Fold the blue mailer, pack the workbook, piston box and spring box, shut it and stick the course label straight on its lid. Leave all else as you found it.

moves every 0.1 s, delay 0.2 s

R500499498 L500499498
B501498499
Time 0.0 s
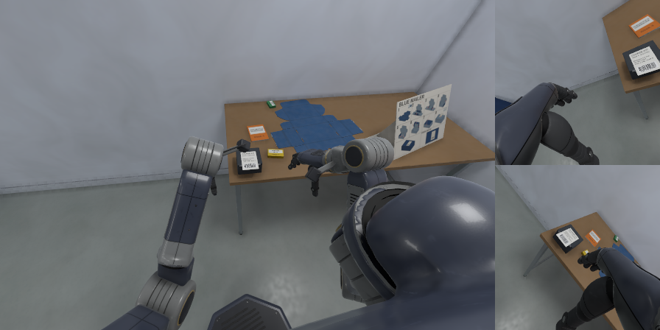C549 R545620339500600500454500589096t515488623i521606624m504606625r487607622l472604602e569629271 L470618338500600500546500411096t515512623i521394624m504394625r487393622l472396602e461618260 E473549

B503493496
R500500500 L500500500 B507487493
B511480489
B514473486
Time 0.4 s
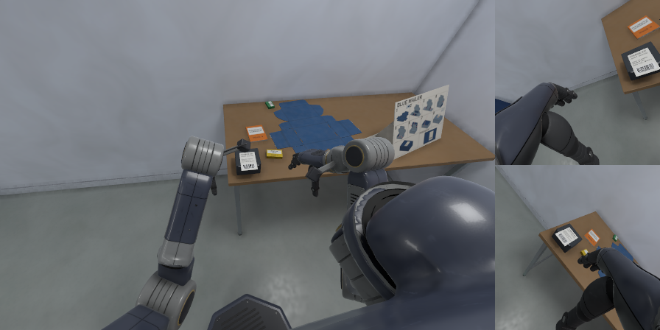C549 R545620339500600500454500589096t515488623i521606624m504606625r487607622l472604602e570629272 L471618339500600500546500411096t515512623i521394624m504394625r487393622l472396602e462618262 E473549

B517467483
B519461480
B521456477
L501499498 B524452474
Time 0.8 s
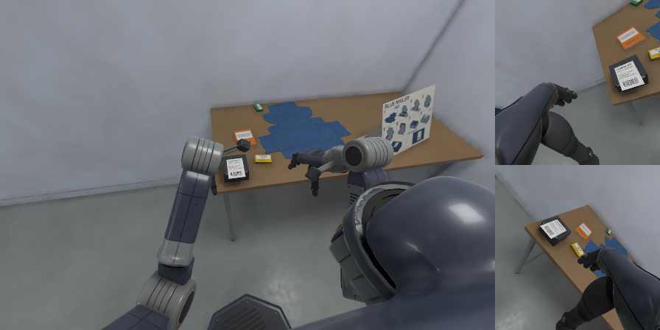C549 R545620339500600500454500589096t515488623i521606624m504606625r487607622l472604602e570629271 L471618339500600500546500411096t515512623i521394624m504394625r487393622l472396602e462618261 E473549

B526448472
B527444471
B528441469
B529440468
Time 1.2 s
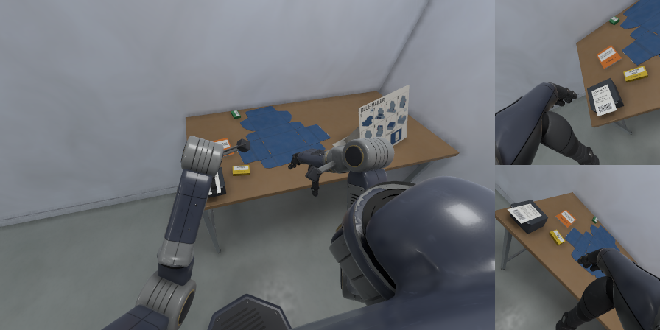C549 R545620339500600500454500589096t515488623i521606624m504606625r487607622l472604602e567629269 L471618339500600500546500411096t515512623i521394624m504394625r487393622l472396602e459618257 E473549

B530439468
B530438468
B530438467
B529440468
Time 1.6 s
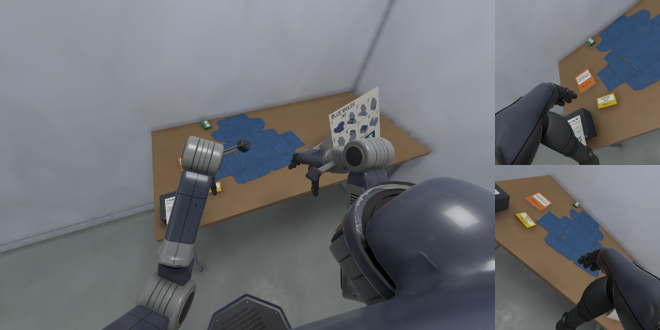C549 R545621339500600499454500589096t515488623i521606624m504606625r487607622l472604602e566629268 L471618338500600500546500411096t515512623i521394624m504394625r487393622l472396602e458618256 E473549

B528442469
B527444471
B526448472
B524452474
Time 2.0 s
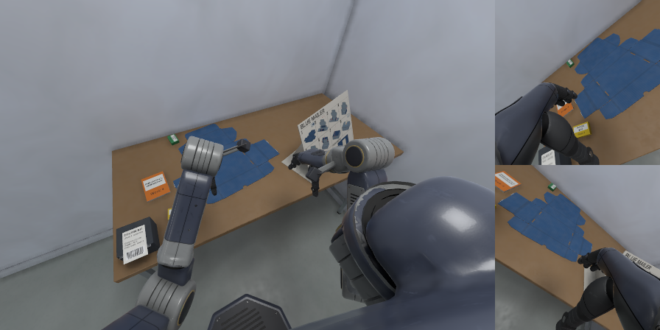C549 R545621339500600499454500589096t515488623i521606624m504606625r487607622l472604602e569629270 L470618338500600500546500411096t515512623i521394624m504394625r487393622l472396602e461618260 E473549

B522456477
B519461480
B516467482
B514473485
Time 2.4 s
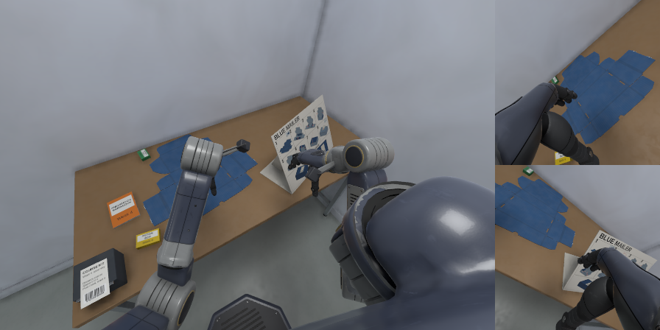C549 R545621338500600499454501589096t515488623i521606624m504606625r487607622l472604602e567629269 L470618338500600499546500411096t515512623i521394624m504394625r487393622l472396602e459618257 E473549

B511480489
B507486493
B504493496
hold
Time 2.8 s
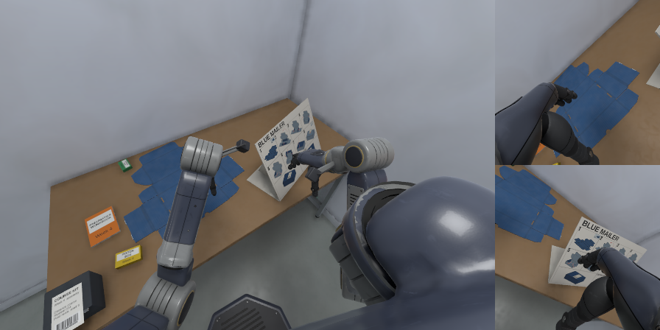C549 R544621338500600499454500589096t515488623i521606624m504606625r487607622l472604602e568629270 L470618338500600499546500411096t515512623i521394624m504394625r487393622l472396602e460618259 E473549

hold
hold
hold
R501500500
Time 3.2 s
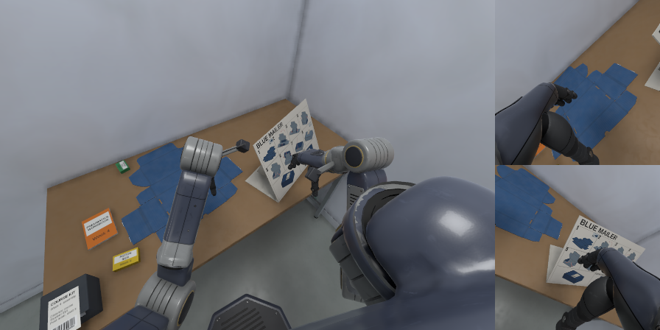C549 R545620339500600500454500589096t515488623i521606624m504606625r487607622l472604602e569629271 L470618338500600500546500411096t515512623i521394624m504394625r487393622l472396602e461618260 E473549

hold
hold
hold
hold
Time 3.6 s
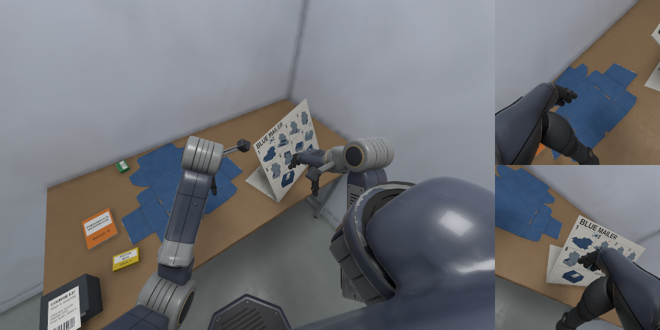C549 R545620339500600500454500589096t515488623i521606624m504606625r487607622l472604602e569629271 L470618338500600500546500411096t515512623i521394624m504394625r487393622l472396602e461618260 E473549

hold
hold
L498498500
L495496501501500499500
L491493502502500499500e492499504
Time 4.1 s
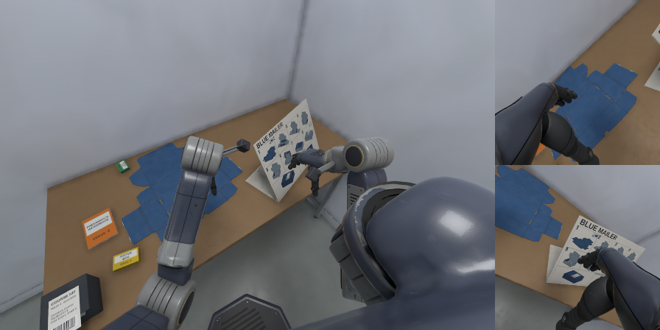C549 R545620339500600500454500589096t515488623i521606624m504606625r487607622l472604602e569629271 L470618339500600500546500411096t515512623i521394624m504394625r487393622l472396602e461618260 E473549

L488491504503500499500e487498505
L485489505504500499500e486497506
L482487506504500499500e484497506
L479485506505500499500e480496507
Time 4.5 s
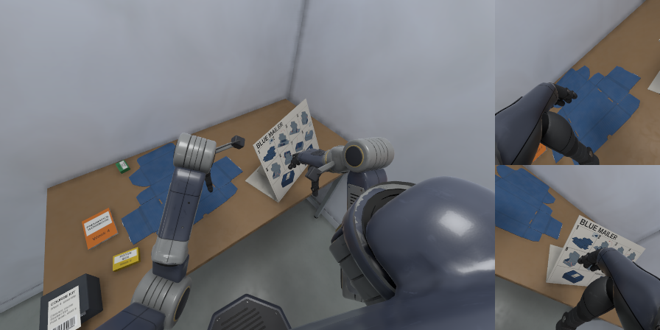C549 R545620339500600500454500589096t515488623i521606624m504606625r487607622l472604602e569629271 L465614341501600504546503411096t515512623i521394624m504394625r487393622l472396602e456617262 E473549

L475483506506500499500e476496506
L472483505506501499500e474496505
L469482503505501500500e471495504
L467482501505501500500e468494502
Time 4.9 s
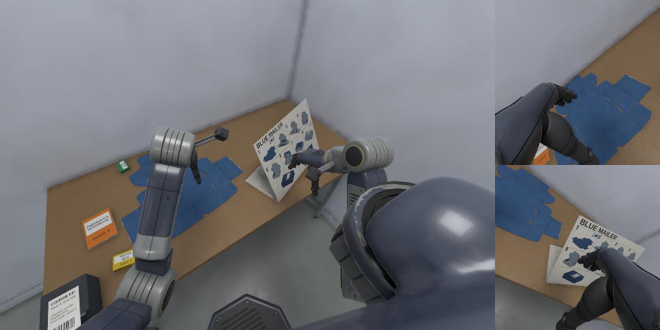C549 R545620339500600500454500589096t515488623i521606624m504606625r487607622l472604602e569629271 L455607344503599512545509411096t515512623i521394624m504394625r487393622l472396602e446616265 E473549

L466483499506501501500e465494498
L465483497505501502500e463493496
L464485494504501502500e462492493
L463488491504501502500e461493489
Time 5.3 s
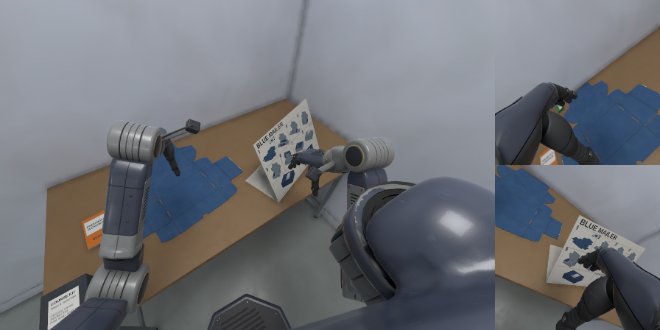C549 R545620339500600500454500589096t515488623i521606624m504606625r487607622l472604602e569629271 L440600345501598519544517412096t515512623i521394624m504394625r487393622l472396602e431613264 E473549

L463490487503501502500e461493485
L464493484501501503500e462492481
L466495482500502503500e463491478
L467499479499502503500e464491474
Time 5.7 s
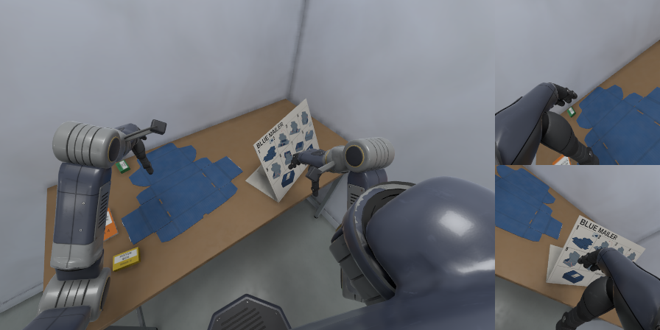C549 R545620339500600500454500589096t515488623i521606624m504606625r487607622l472604602e569629271 L425596341498597523542522412096t515512623i521394624m504394625r487393622l472396602e414610257 E473549

L469503476498501503500e467491471
L471505474497501502500e470491469
L473507473496501501500e473491467
L476509472495501500500e477491466
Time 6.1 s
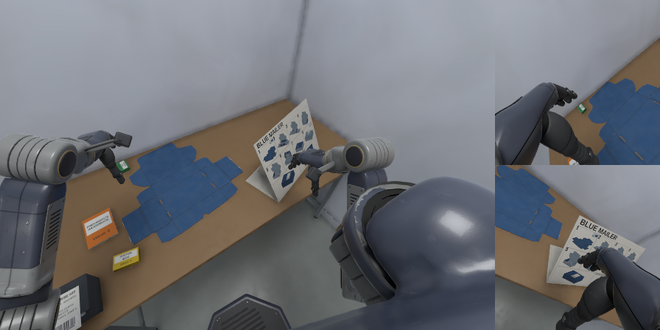C549 R545620339500600500454500589096t515488623i521606624m504606625r487607622l472604602e569629271 L411596332494598521539522410096t515512623i521394624m504394625r487393622l472396602e399606244 E473549

L479511470495500500500e481491466
L481512470495500500500e484492466
L485513471494500499500e487492467
L488513472494500498500e490492470
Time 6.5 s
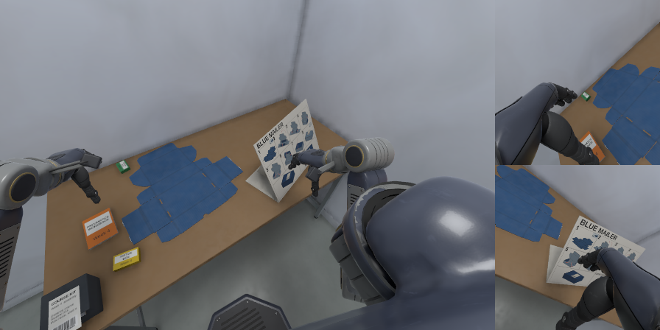C549 R545620339500600500454500589096t515488623i521606624m504606625r487607622l472604602e570629271 L401601319493599514538516409096t515512623i521394624m504394625r487393622l472396602e390603229 E473549

L489512473495500498500e493493472
L491511476495499498500e494494475
L494509479496499497500e496494478
L496508481496499497500e498495481
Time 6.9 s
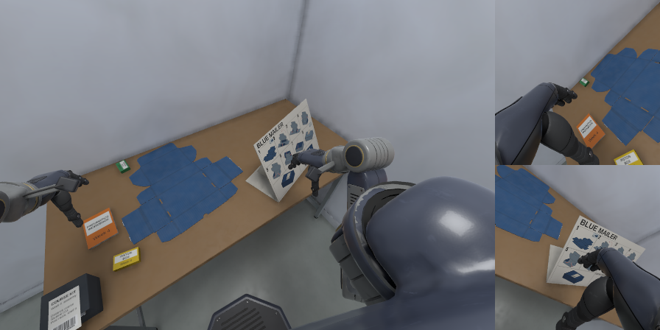C549 R545620339500600500454500589096t515488623i521606624m504606625r487607622l472604602e570629271 L395607307496600506538507408096t515512623i521394624m504394625r487393622l472396602e387600215 E473549

L497506484497500498500e499496485
L498505488498500499500e499497489
L499503493e500498494
L501501497499500500500
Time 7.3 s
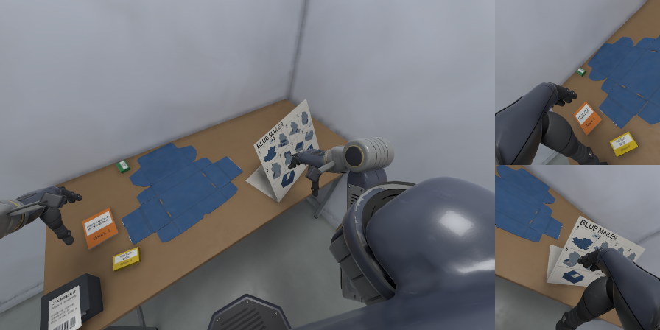C549 R545620339500600500454500589096t515488623i521606624m504606625r487607622l472604602e570629271 L393611299500600501539501408096t515512623i521394624m504394625r487393622l472396602e387598208 E473549

L501500498
hold
hold
hold
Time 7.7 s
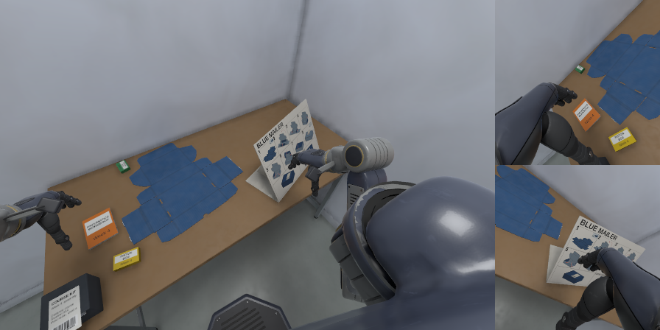C549 R545620339500600500454500589096t515488623i521606624m504606625r487607622l472604602e569629271 L393611298500600500539500408096t515512623i521394624m504394625r487393622l472396602e387598207 E473549

hold
hold
L501498499
hold
hold
L501500498
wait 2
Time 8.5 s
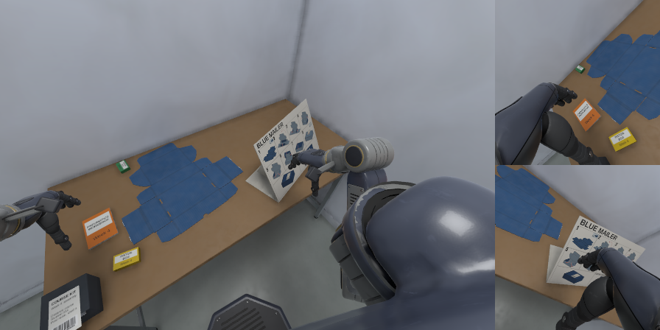C549 R545620339500600500454500589096t515488623i521606624m504606625r487607622l472604602e569629271 L393611298500600500539500408096t515512623i521394624m504394625r487393622l472396602e386598207 E473549

R501502499e501503501 L501502499
R501507499e501508501 L501507500e499507501
R500513499e501513501 L500512500e499512501
R500517499e501517501 L500517499e500517501
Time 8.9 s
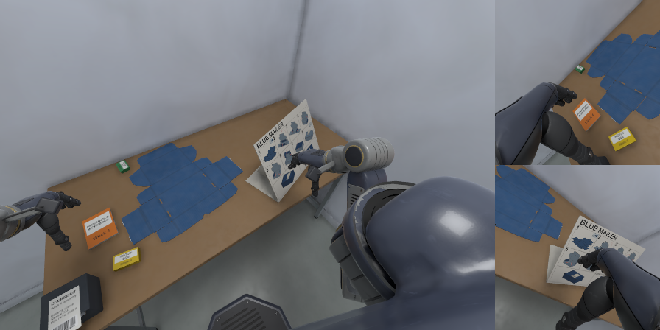C549 R545620339500600500454500589096t515488623i521606624m504606625r487607622l472604602e569629271 L394611298500600500539500408096t515512623i521394624m504394625r487393622l472396602e386599207 E473549

R501521499e498521499 L501521499e501521500
R501525499e494523496 L501525499e502524499
R501525499e495522497 L500524499e502523499
R501521499e499521500 L500520499e500521500
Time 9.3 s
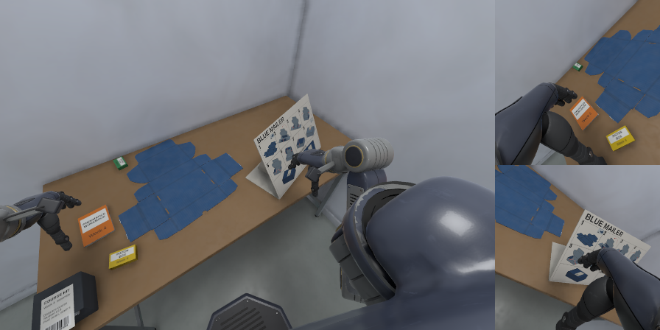C549 R545621339500600500454500589096t515488623i521606624m504606625r487607622l472604602e568631270 L394612298500600500539500408096t515512623i521394624m504394625r487393622l472396602e387600207 E473549

R501521499e499521500 L501520499e500521500
R501520499e501520501 L501519499e500520501
R500519499e502520501 L500519499e500520501
R500520499e501520501 L501520499e500520500
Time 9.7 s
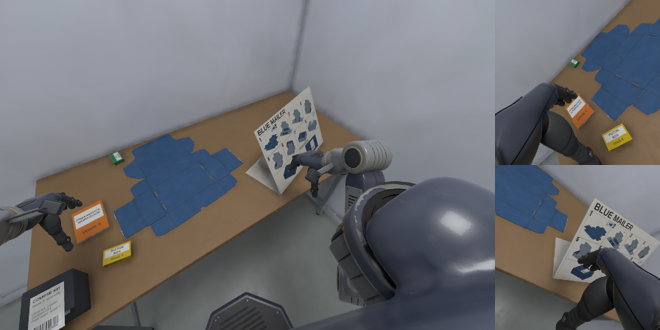C549 R545622339500600500454500589096t515488623i521606624m504606625r487607622l472604602e567631270 L394613298500600500539500408096t515512623i521394624m504394625r487393622l472396602e387600207 E473549

R501521499e500521500 L501521499e500521500
R501520499e500521500 L500520499e500521501
R501520499e500520500 L500520499e500520501
R500520499e500520500 L501520500e500520501
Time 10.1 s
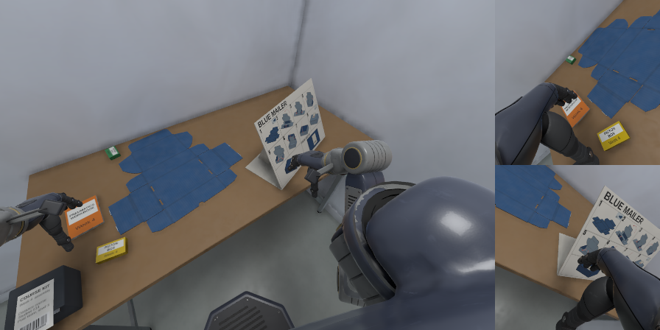C549 R545622339500600500454500589096t515488623i521606624m504606625r487607622l472604602e567631270 L394613298500600500539500408096t515512623i521394624m504394625r487393622l472396602e387600207 E473549

R500520500e501520501 L501519499e500520501
R500519500e502519502 L501518499e499519501
R501519499e502519501 L500519499e499519500
R501520499e500520500 L500520499e500520500
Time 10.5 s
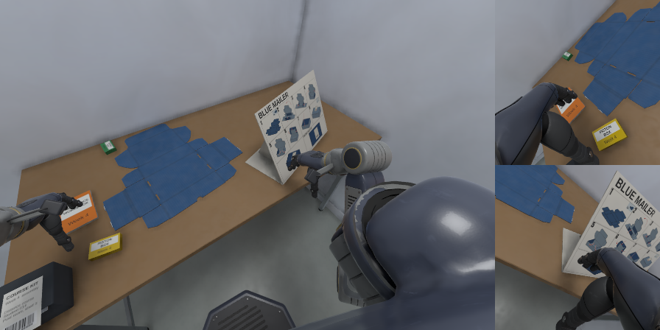C549 R545622339500600500454500589096t515488623i521606624m504606625r487607622l472604602e567631270 L394613298500600500539500408096t515512623i521394624m504394625r487393622l472396602e387600207 E473549

R501519499e500520501 L501519499e500520501
R500518499e501519501 L501518499e499519501
R500516499e504518503 L501516500e499518502
R501512499e508516505 L500512500e497515503
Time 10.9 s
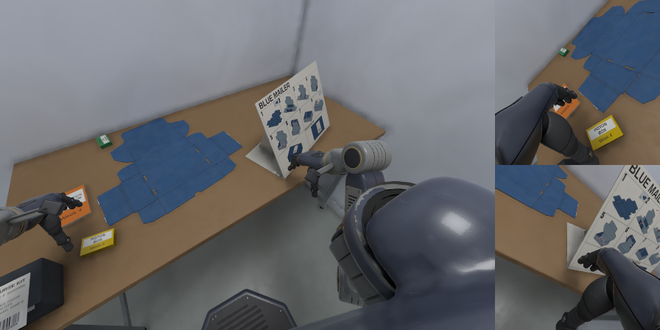C549 R545622339500600500454500589096t515488623i521606624m504606625r487607622l472604602e568630270 L394613298500600500539500408096t515512623i521394624m504394625r487393622l472396602e387599207 E473549

R501507499e506509504 L500507499e498509502
Le499503500
hold
hold
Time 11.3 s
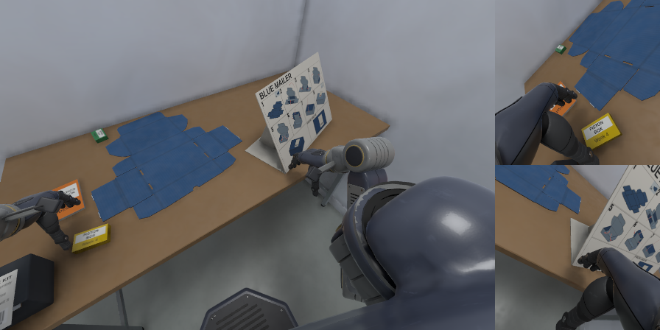C549 R545620339500600500454500589096t515488623i521606624m504606625r487607622l472604602e570629271 L393611298500600500539500408096t515512623i521394624m504394625r487393622l472396602e386598207 E473549

hold
E505500
E523500
E551500
E584499
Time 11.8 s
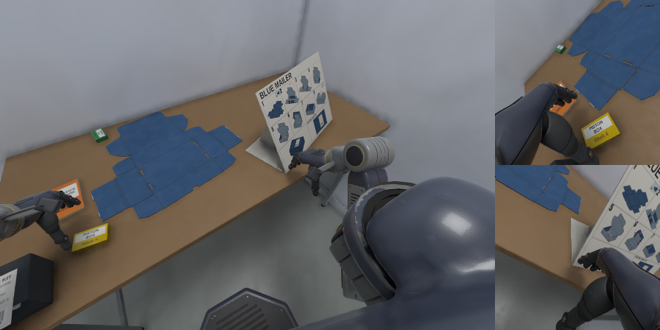C549 R546620338500600500455500589096t515488623i521606624m504606625r487607622l472604602e570629271 L394611299500600500538500408096t515512623i521394624m504394625r487393622l472396602e386598209 E474549

E613499
E634499
E643499
E639499
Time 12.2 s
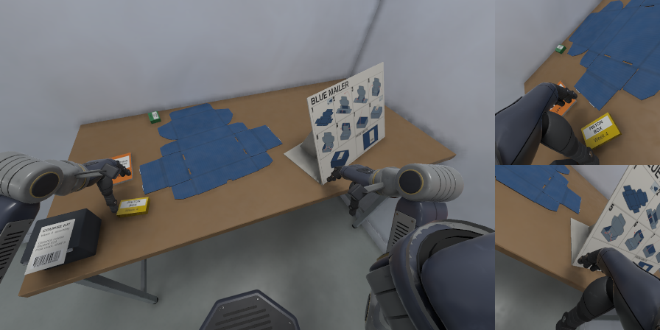C549 R583620314500600500491500600096t515488623i521606624m504606625r487607622l472604602e581629242 L428611334500600500501500400096t515512623i521394624m504394625r487393622l472396602e387598253 E495549

E624499
E598499
E565499
hold
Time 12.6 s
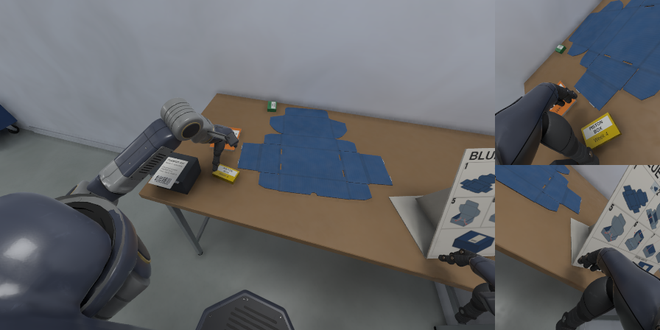C549 R618620248500600500553500585096t515488623i521606624m504606625r487607622l472604602e573629192 L505611358500600500441500419096t515512623i521394624m504394625r487393622l472396602e424598318 E532549

hold
hold
hold
hold
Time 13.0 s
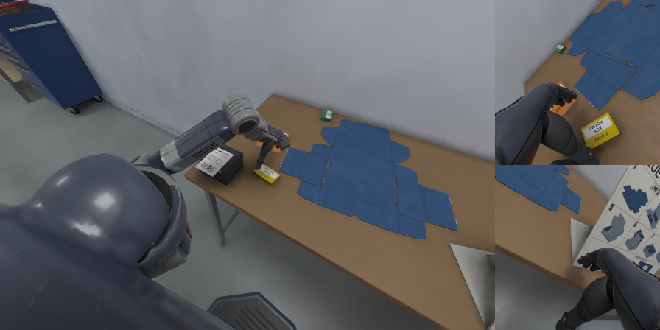C549 R620620235500600500562500578096t515488623i521606624m504606625r487607622l472604602e568629185 L520611356500600500432500427096t515512623i521394624m504394625r487393622l472396602e435598326 E539549

hold
L500502499t500499500i500501500m500501500r500501500
L499514499t500491501i500509501m500509500r500509500l500507504
L499528499t500489501i500513501m500512500r500512500l500509505
L499534500t500492501i500507501m500511500r500511500l501509504
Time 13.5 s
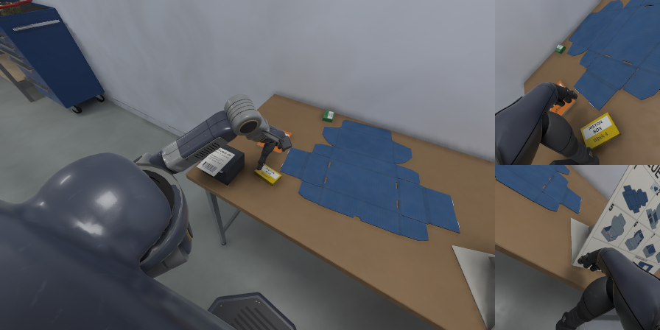C549 R620620234500600500563500578096t515488623i521606624m504606625r487607622l472604602e568629184 L520616356500600500432500427092t515507624i521400625m504399625r488399622l472399604e435600325 E539549

L499534500t500494500i500505500m500505500r500505500l501504502e496516481
L499530499i500501500m499500500r500503500l500502501
L499525499t500492501i500504500m500501500
L500519499499500500500t500499500i500501500r500501500
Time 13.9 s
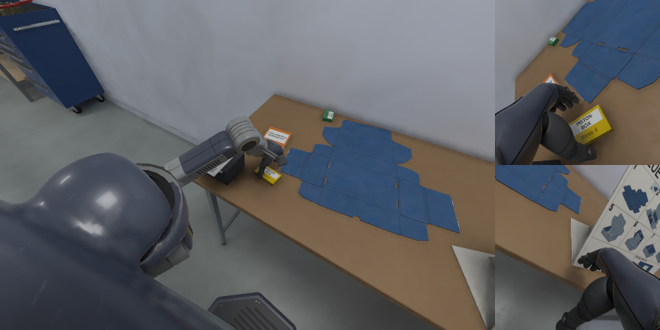C549 R620621234500600500563500578096t515488623i521606624m504606625r487607622l472604602e568629185 L520629357500600500432500427077t515499624i521407626m504406625r488406622l472405607e433608316 E539549

L500512499t500501500
L499506499i500499500m500501500
hold
L499501499500500500500
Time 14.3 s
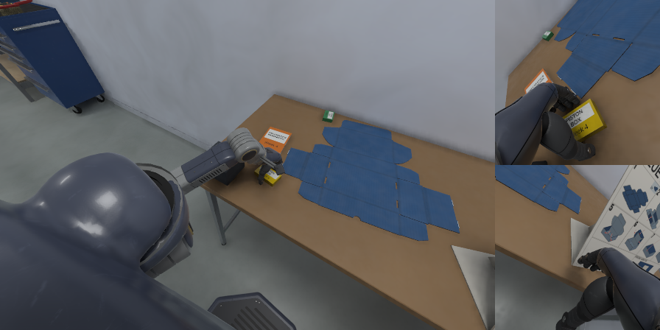C549 R620621235500600500563500578096t515488623i521606624m504606625r487607622l472604602e567629185 L520635357500600500432500427075t515498625i521408626m504407625r488407622l472406608e433611313 E539549

Lt500496500i500503500m500505501r500504500l500504501
Lt500488500i500511500m500512500r500512500l500511502
Lm500512500r500512500l500511501
Lt500489500i500511500m500512500r500512500l500513500
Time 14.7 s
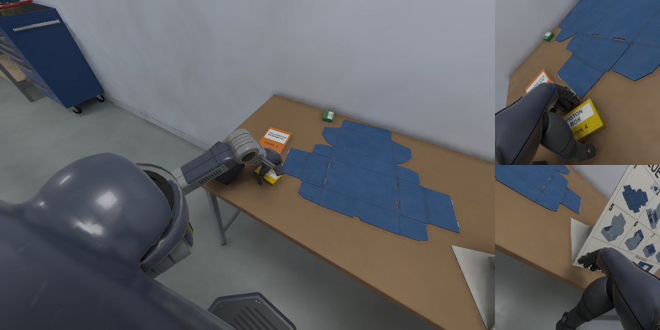C549 R620621235500600500563500578096t515488623i521606624m504606625r487607622l472604602e567629185 L520635357501600500432501427063t515492625i521415626m504413625r488415622l472414609e433611313 E539549

Lt500490500i500511500m500511500r500505500l500504500
Lt500497500i500502500m500501500r500503500
Lt500492499i500502500m500500499r500502500l500499500
L500502499t501487498i500503499m500500499
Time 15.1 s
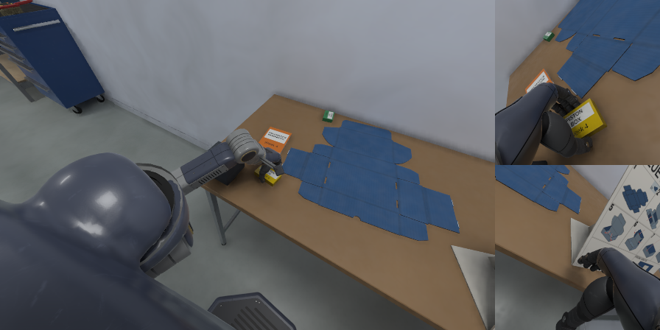C549 R620621235500600500563500578096t515488623i521606624m504606625r487607622l472604602e568629185 L520635357500600500432500427049t515486625i521421626m504421625r488422622l472421609e433611313 E539549

Li500504499
Lt500485498i500508499m500505500l500504500
Lt500486498m500506500r500503499
hold
hold
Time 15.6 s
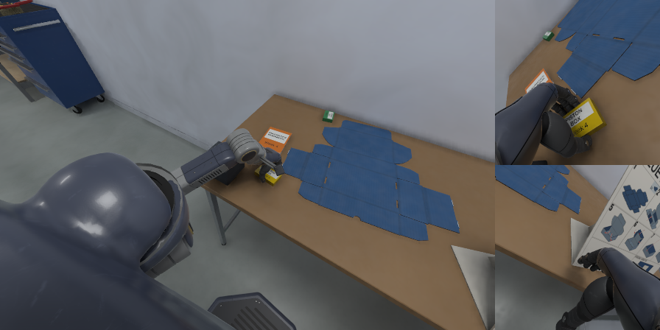C549 R620621235500600500563500578096t515488623i521606624m504606625r487607622l472604602e568629185 L521635357500600500432500427047t516484624i521422625m504422625r487422621l472424609e433611313 E539549

L499495499
L499488499
L500481499
L500475499
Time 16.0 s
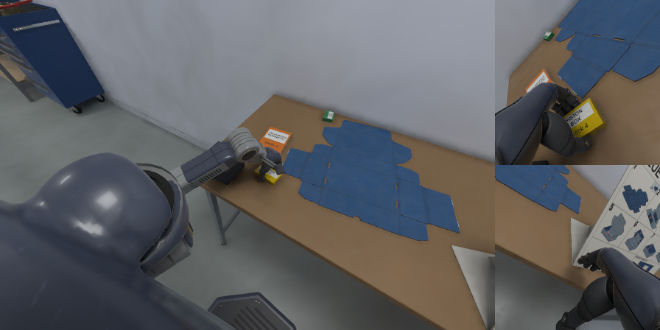C549 R620621235500600500563500578096t515488623i521606624m504606625r487607622l472604602e568629185 L520633356500600499432500427047t516484624i521422625m504422625r487423621l472425609e433610314 E539549

L500467499e501482519
L499460499e502477523
L499457499e505476524
L500460499e506477522
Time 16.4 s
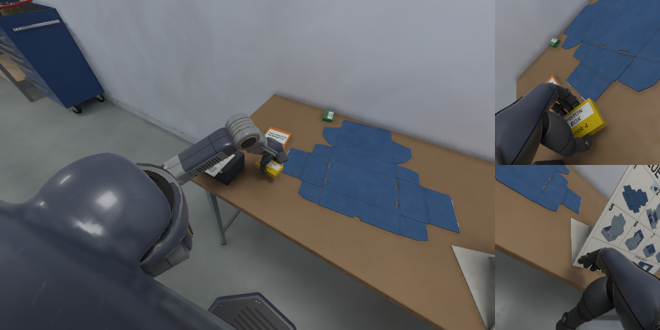C549 R620621234500600500563500578096t515488623i521606624m504606625r487607622l472604602e567629185 L520616356500600500432500427047t516484624i521422625m504422625r487423621l472425609e434602322 E539549

L500476499
L500492500
L499499500
hold
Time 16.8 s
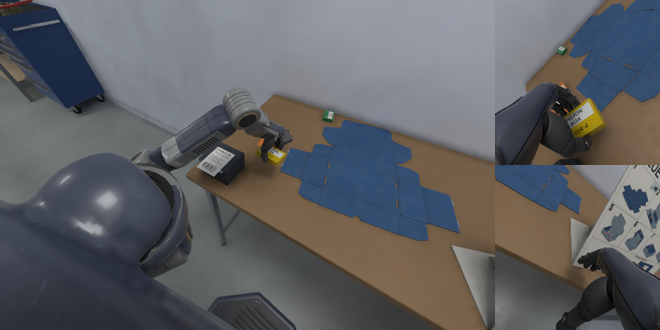C549 R620620234500600500563500578096t515488623i521606624m504606625r487607622l472604602e568629184 L521608357500600500432500427047t516484624i521422625m504422625r487423621l472425609e435596328 E539549

hold
hold
L488501516500508500500
L477502533500516500500t499485498
L472502539500518499500
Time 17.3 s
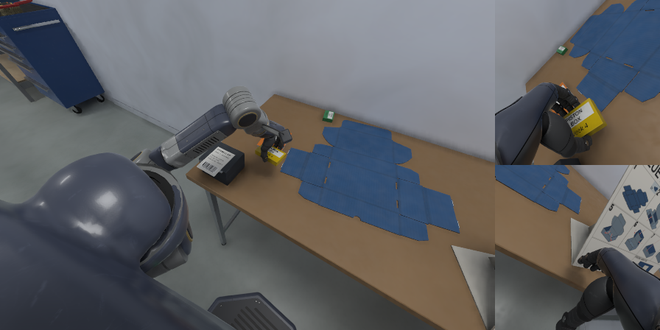C549 R619621235500600500563500578096t515488623i521606624m504606625r487607622l472604602e567629185 L518608359500600499428499430047t516484624i521422625m504422625r487423621l472425609e434596327 E539549

L472501539500518499500
L473501539501518500500e493489502
L474502538501518500500
L473502538501518500500
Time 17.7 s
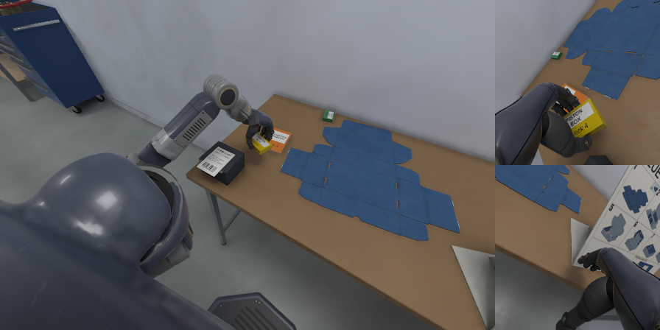C549 R620620234500600500563500578096t515488623i521606624m504606625r487607622l472604602e568629184 L508609375500600499414500450047t515484624i521422625m504422625r487422621l472425609e429594325 E539549

R500500499 L474502537501518500500
L476506534501518500500
L480514529501516500500
L486526518501510501500
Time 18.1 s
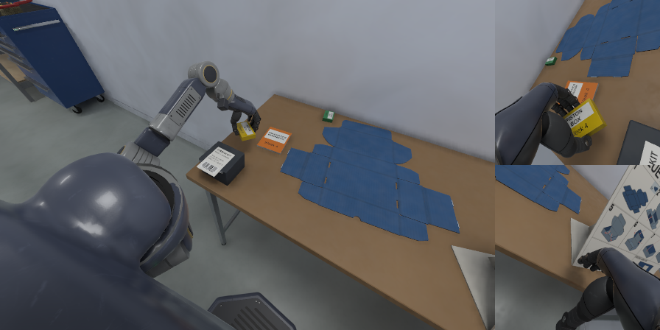C549 R620621234500600500563500578096t515488623i521606624m504606625r487607622l472604602e567629184 L496610392500600499403500475047t515484624i521422625m504422625r487422621l472425609e432588330 E539549

L493536508e505508499
L497541502e503514495
L498540500e504516494
L500530499e504513496
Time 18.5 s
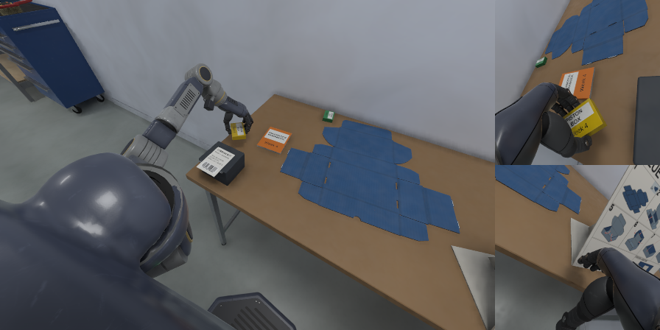C549 R620621234500600500563500578096t515488623i521606624m504606625r487607622l472604602e567629184 L491624399500600500401500488047t515484624i521422625m504422625r487422621l472425609e435590331 E539549

L500518499e503507498
L500507499
hold
hold
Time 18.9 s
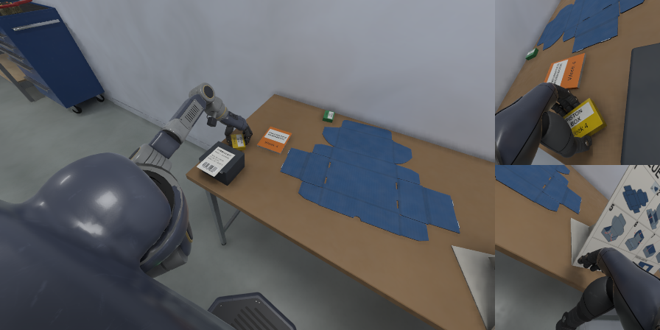C549 R620621234500600500563500578096t515488623i521606624m504606625r487607622l472604602e567629185 L491635399500600500401500488047t515484624i521422625m504422625r487422621l472425609e436594330 E539549

hold
L500500500
hold
hold
hold
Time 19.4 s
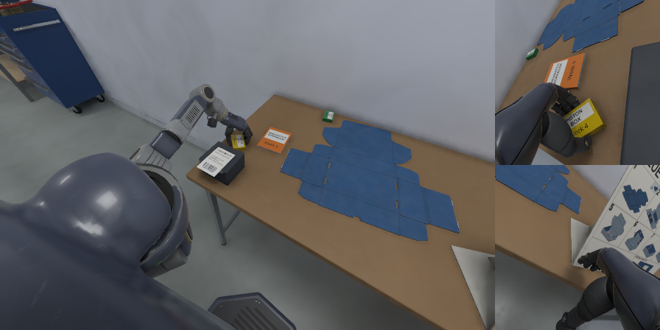C549 R620621234500600500563500578096t515488623i521606624m504606625r487607622l472604602e567629185 L492635400500600500401500488047t515484624i521422625m504422625r487422621l472425609e437594330 E539549

L500499499
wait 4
R489496517500501500500 Lt500492499i500504500m500502499r500501500
R478491535499502501500 L500497499t500501500i500501500m500501500r500501500
R473490541499503501500 L499484499t500502500i500499500m500499500r500498500l500498500
R474490541499503501500 L500468498t500501500r500499500l500499500
